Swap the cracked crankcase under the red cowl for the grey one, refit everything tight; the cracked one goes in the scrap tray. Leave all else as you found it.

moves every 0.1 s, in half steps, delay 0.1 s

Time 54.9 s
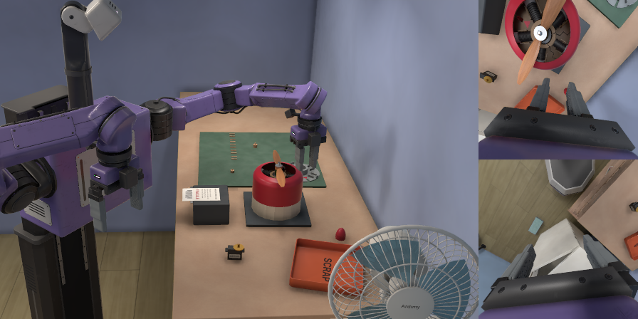C527 R441665512500600500557500582094e362626487 L548699644501600500595499531035e490666701

L404500573499552504500
L428500555499540504500
L456502531500524502500
L477502514
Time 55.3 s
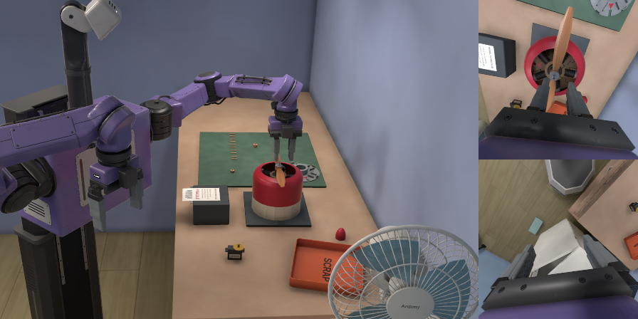C527 R441665512500600500557500582094e362626487 L535699654501600499600500507035e476664711

hold
hold
hold
L500520502
L500538502
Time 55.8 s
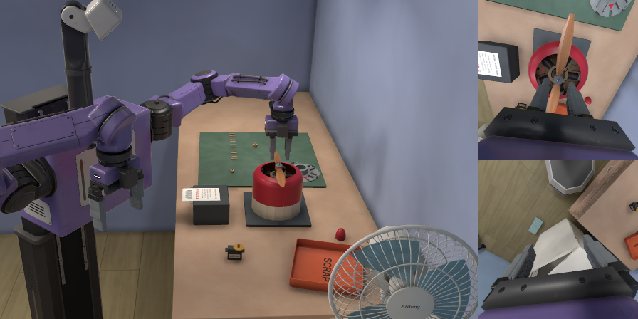C527 R441665512500600500557500582094e362626487 L534699655500600500600500505035e475664712

L500552500
L500550500
L500536500
hold
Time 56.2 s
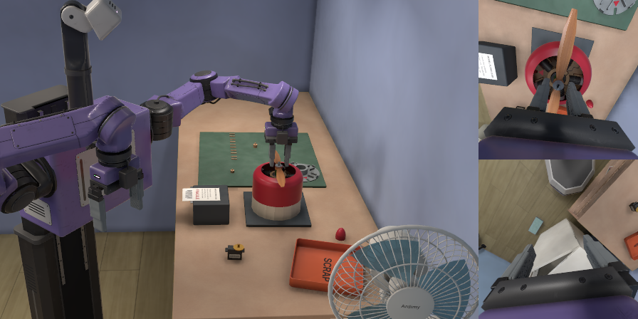C527 R441665512500600500557500582094e362626487 L534707655500600500600500505035e474664712

hold
hold
hold
L500500500500500500482
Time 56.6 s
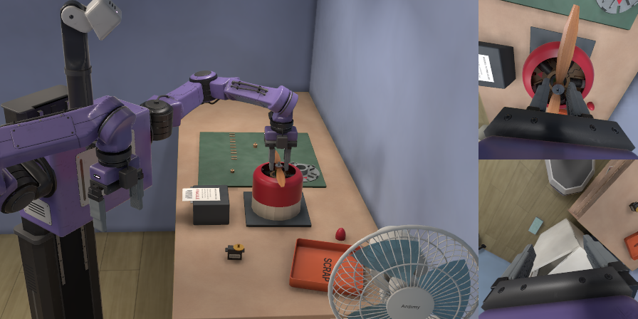C527 R441665512500600500557500582094e362626487 L534708655500600500600500505035e474664712

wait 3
L500500500500500500495
hold
hold
L500492500
L500484500
L500476500
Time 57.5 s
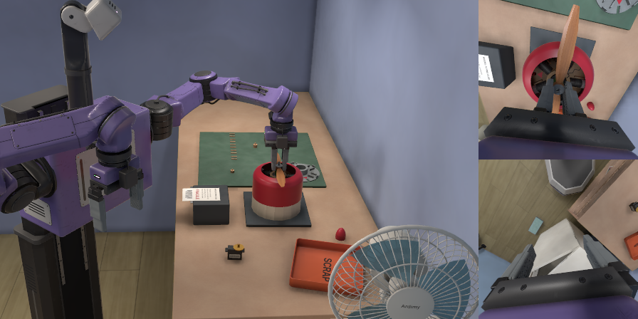C527 R441665512500600500557500582094e362626487 L534708655500600500600500505022e474664712

L500472498
L498462498
L497454491
L493454468
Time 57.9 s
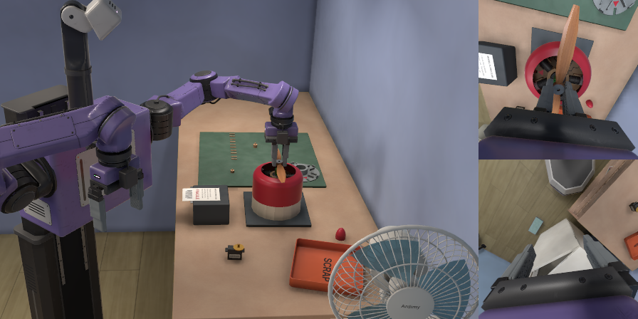C527 R441665512500600500557500582094e362626487 L534703655500600500600500505022e475664712

L489462437
L482478404502500502500
L478492379
L476506366
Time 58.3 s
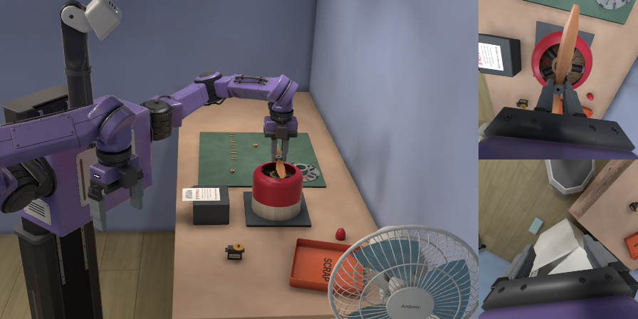C527 R441665512500600500557500582094e362626487 L532697645500600500600500505022e484664707

L475514362500498500500
L473522361
L473526361
Re502500500 L473538363498498500500e572524411
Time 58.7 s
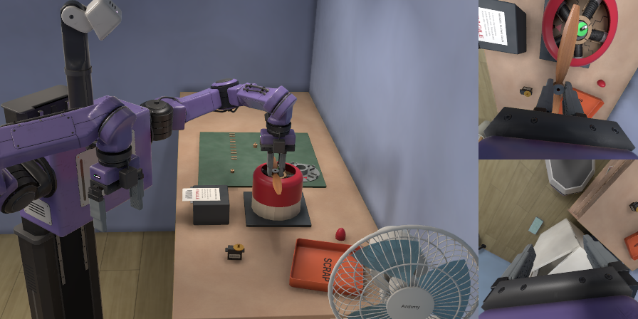C527 R441665512500600500557500582094e362626487 L528700623499600501600501506022e497666695

L474552370
L476572380498498500500
L480590395
L484610416e527550440
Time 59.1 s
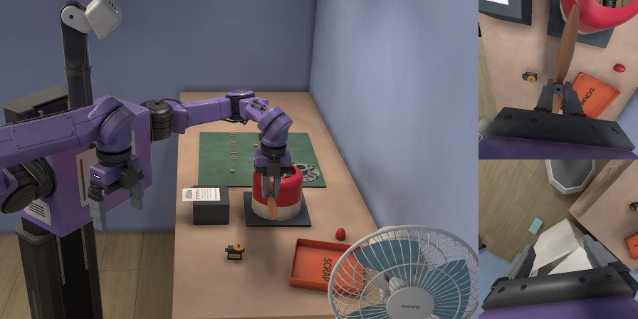C527 R441665512500600500557500582094e362626487 L524708602499600501600501507022e506671680

L489624437e513558458
L493634460498498500500e502562476
L496636479
L497626491
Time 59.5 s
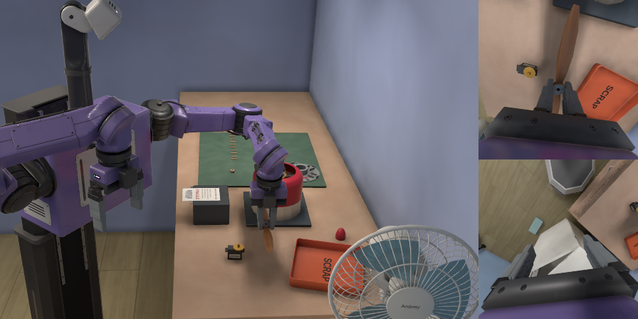C527 R441665512500600500557500582094e362626487 L523727592499600501600501508022e508680674

L498608498
L502578502
L500550502
L502526502
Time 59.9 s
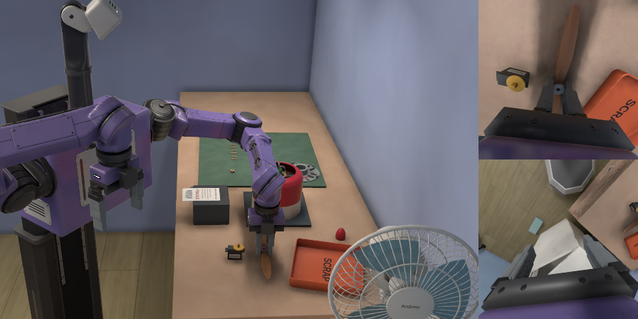C527 R441665512500600500557500582094e362626487 L522744591499600500600501508022e507685674

hold
hold
hold
L500500502500500500515
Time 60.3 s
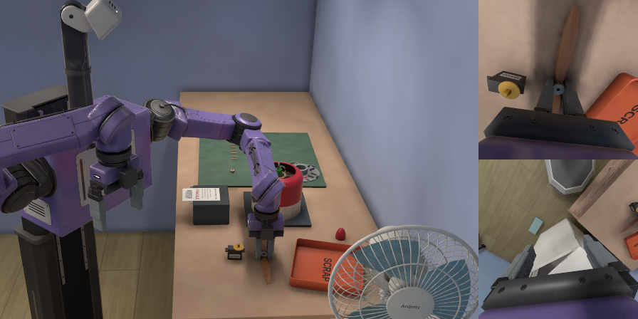C527 R441665512500600500557500582094e362626487 L522746592500600500600500508022e507685674

hold
hold
L500500500
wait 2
L500478500e500500502
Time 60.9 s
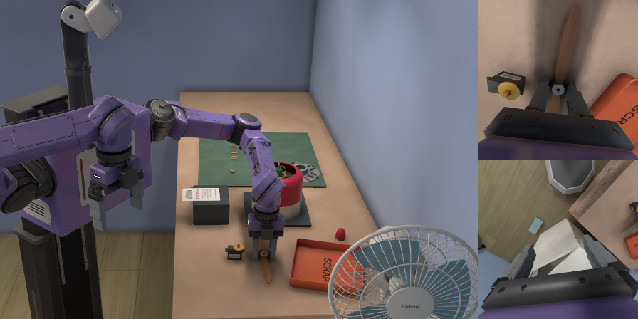C527 R441665512500600500557500582094e362626487 L522746592500600500600500508037e507685674

L500454502
L501416506
L503390517
L506374534
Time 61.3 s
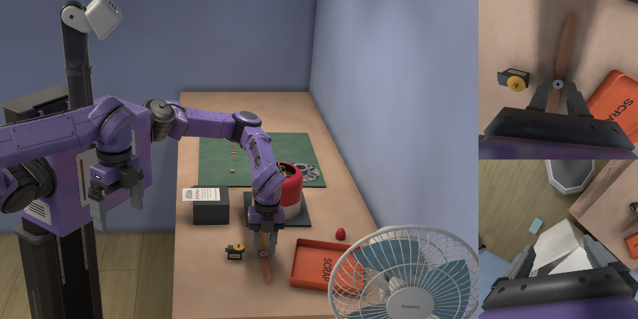C527 R441665512500600500557500582094e362626487 L523735593500600500600500508037e507681675

L509372554500500500536e489446541
L513380577e476452559
L518392596
L521410613
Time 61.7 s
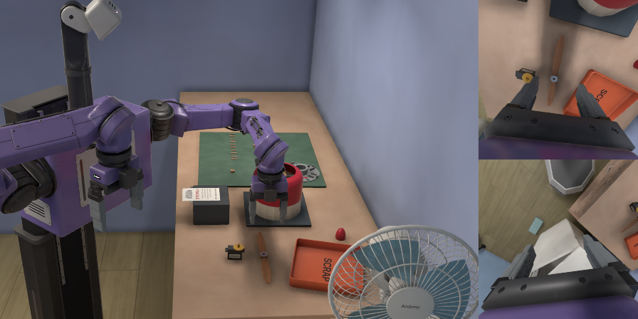C527 R441665512500600500557500582094e362626487 L525716603500600499600500508073e504673684

L523424624
L524436632
L523446638
L525452640
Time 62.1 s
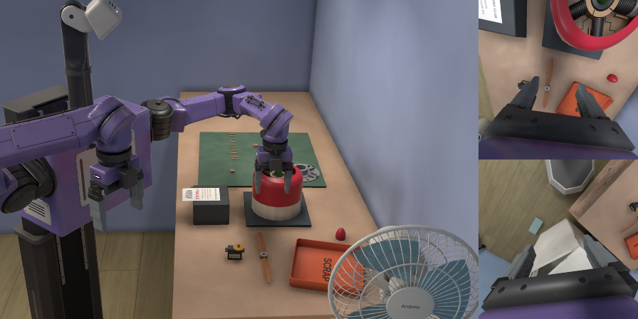C527 R441665512500600500557500582094e362626487 L528705623500600499600500508073e494667698

L526456643
L527462641
L524470632
L518488607
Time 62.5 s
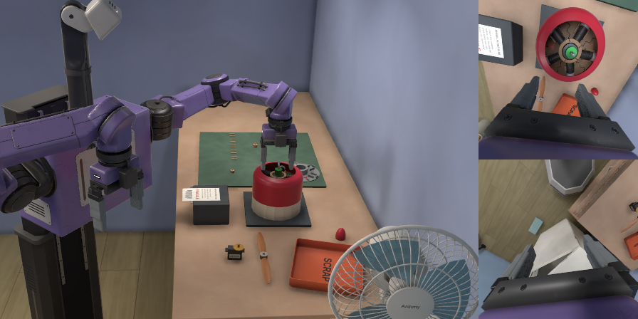C527 R441665512500600500557500582094e362626487 L532698645500600499600500508073e481664708

L513502577
L507510544
L504508521
hold
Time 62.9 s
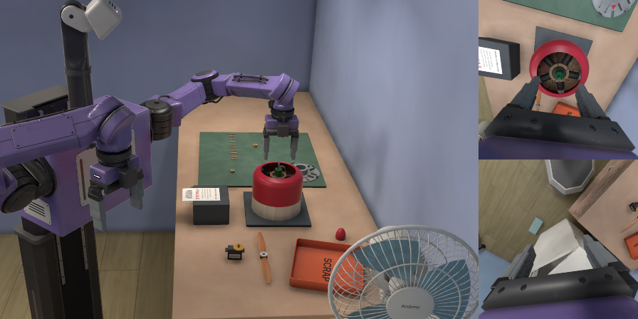C527 R441665512500600500557500582094e362626487 L534699655500600499600500508073e475663711

hold
hold
L500514500
L500530500
L500554500
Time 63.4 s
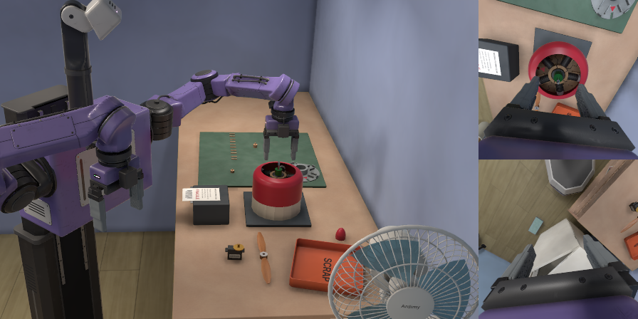C527 R441665512500600500557500582094e362626487 L534701655500600500600500508073e475663712

L500566500
L500564502
L500552500e493498503
L500532500e496494501
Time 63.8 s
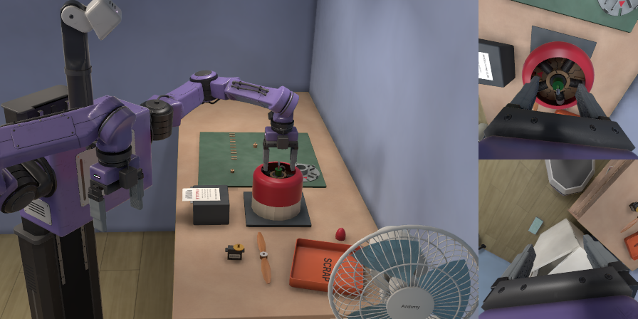C527 R441665512500600500557500582094e362626487 L534710655500600500600500508073e474664712

hold
hold
hold
hold
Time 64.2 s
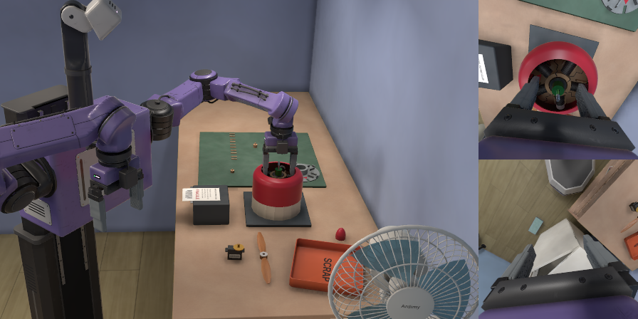C527 R441665512500600500557500582094e362626487 L534713655500600500600500508073e474663712

L500500500500500500517
hold
L500500500
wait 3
L500494500
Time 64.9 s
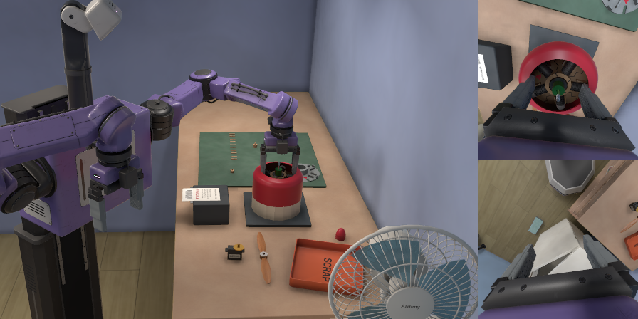C527 R441665512500600500557500582094e362626487 L534713655500600500600500508086e473663712

L500486500
L500480500
L500472500
L500472500
L500478500
